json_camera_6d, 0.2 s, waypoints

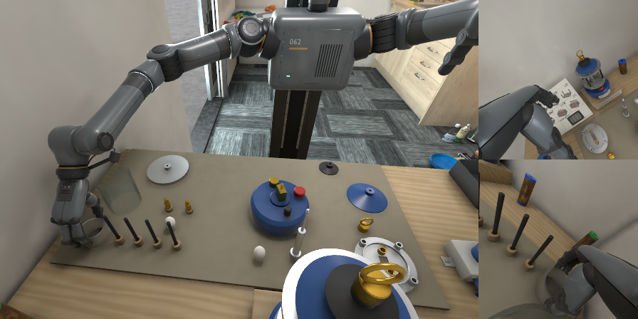R -370 172 587, 2 76 66, -5 66 -75, 56, tips 17 10 124, 27 82 125, 6 82 125, -14 43 56. L 325 -107 328, 2 75 66, 8 -66 75, 96, tips 17 13 122, 29 -106 123, 6 -107 125, -18 -107 121. Base. Camera 562, -2 -75 -66
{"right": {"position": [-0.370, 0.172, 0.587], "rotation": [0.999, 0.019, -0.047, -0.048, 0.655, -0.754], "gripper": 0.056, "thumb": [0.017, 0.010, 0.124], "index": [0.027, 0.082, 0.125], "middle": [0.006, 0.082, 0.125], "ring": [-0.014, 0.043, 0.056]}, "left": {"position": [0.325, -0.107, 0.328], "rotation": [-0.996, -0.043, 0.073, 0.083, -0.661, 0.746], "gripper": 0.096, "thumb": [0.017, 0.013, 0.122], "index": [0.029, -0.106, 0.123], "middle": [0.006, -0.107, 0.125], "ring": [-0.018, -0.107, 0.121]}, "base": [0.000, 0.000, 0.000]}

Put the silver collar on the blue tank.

{"right": {"position": [-0.371, 0.156, 0.573], "rotation": [0.999, 0.019, -0.047, -0.048, 0.657, -0.752], "gripper": 0.041, "thumb": [0.018, 0.026, 0.122], "index": [0.026, 0.074, 0.124], "middle": [0.006, 0.073, 0.123], "ring": [-0.013, 0.043, 0.056]}, "left": {"position": [0.325, -0.107, 0.327], "rotation": [-0.996, -0.043, 0.073, 0.083, -0.661, 0.746], "gripper": 0.096, "thumb": [0.017, 0.013, 0.122], "index": [0.029, -0.106, 0.123], "middle": [0.006, -0.107, 0.125], "ring": [-0.018, -0.107, 0.121]}, "base": [0.000, 0.000, 0.000]}
